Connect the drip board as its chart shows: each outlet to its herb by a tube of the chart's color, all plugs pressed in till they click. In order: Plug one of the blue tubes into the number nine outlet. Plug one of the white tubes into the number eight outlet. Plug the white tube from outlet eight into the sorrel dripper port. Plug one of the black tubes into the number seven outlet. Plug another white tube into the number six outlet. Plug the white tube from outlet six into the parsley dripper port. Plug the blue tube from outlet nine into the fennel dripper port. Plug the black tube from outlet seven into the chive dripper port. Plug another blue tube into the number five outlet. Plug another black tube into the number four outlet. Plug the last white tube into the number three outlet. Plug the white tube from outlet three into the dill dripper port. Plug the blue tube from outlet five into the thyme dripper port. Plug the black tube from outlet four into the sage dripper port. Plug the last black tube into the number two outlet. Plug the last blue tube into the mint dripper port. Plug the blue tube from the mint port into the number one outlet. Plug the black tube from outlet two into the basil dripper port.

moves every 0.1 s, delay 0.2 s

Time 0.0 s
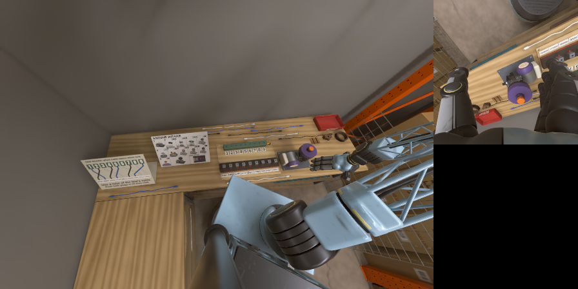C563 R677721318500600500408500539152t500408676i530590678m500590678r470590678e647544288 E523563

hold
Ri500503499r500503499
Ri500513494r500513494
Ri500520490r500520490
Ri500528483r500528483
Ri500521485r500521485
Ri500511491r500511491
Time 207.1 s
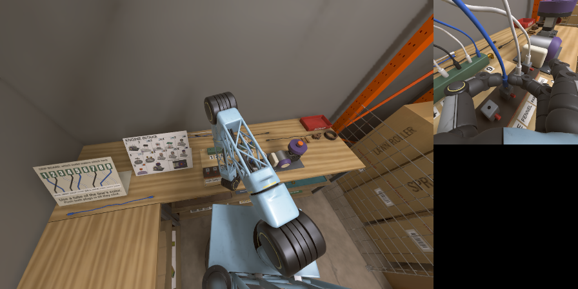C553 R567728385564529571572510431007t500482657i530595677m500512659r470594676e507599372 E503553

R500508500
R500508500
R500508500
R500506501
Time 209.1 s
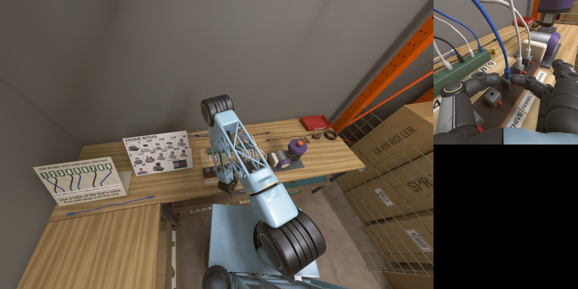C553 R560729381564529571572510431021t500476657i530604672m500520659r470604671e504601371 E503553

R440488489500500501500i500508493r500510492
R455478495497500504500i500505496e506466492
R473468502493500506500r500505497e543451506
R485467512490500509500e562445508
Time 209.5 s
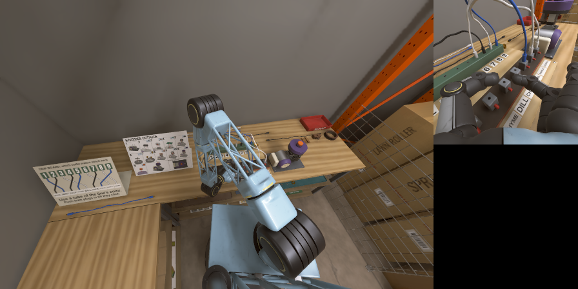C553 R535724375563530571572510431024t500476658i530622659m500523660r470621659e492595363 E503553

R489477527488499512500e564443502
R491486539486498514500
R494493544484498515500r500501499
R496497546483498516500
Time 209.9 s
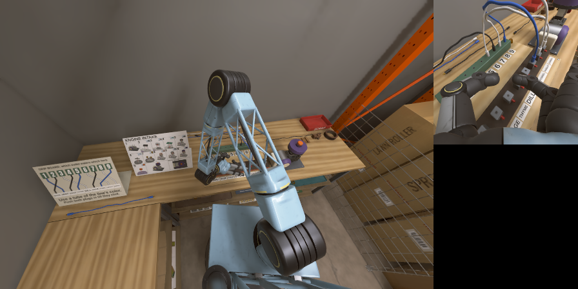C553 R527713383558550565571509430023t500476658i530625657m500523660r470624658e514572365 E503553

R495500547482498518500
R495501548481498519500
R496501547481499519500
R494501546483501520500e555498501
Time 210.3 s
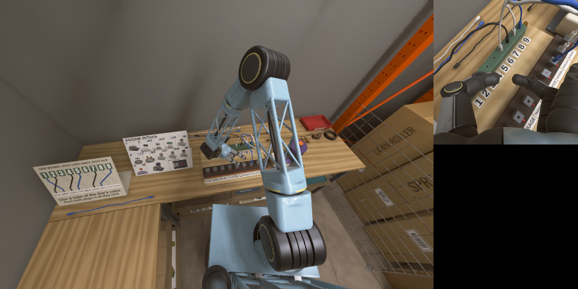C553 R524713402542576549570507429023t500476658i530624657m500523660r470623658e539555362 E503553

R492502545485504520500e554510507
R490502543486507520500
R487503541486508519500
R482504540486510519500
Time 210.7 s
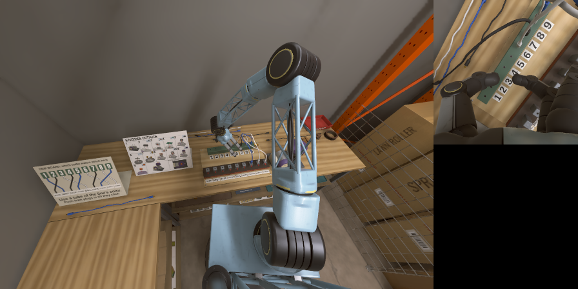C553 R520714420521594527564507424023t500476658i530624657m500523660r470623658e560555362 E503553

R477505540486513518500
R470506540486516516500
R462507539487519513500
R453507536492522508500
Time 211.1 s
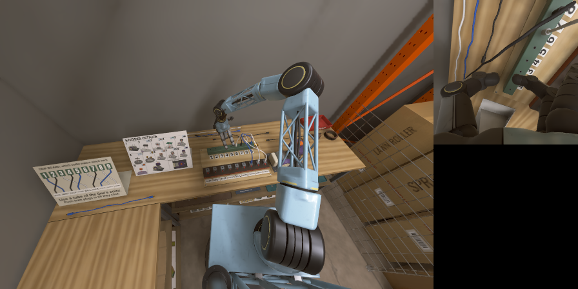C553 R509716436499600504548504412023t500476658i530624657m500523660r470623658e577572371 E503553

R445507532496524503500
R439506527498523500500
R439507525499522499500
R441510524499520499500
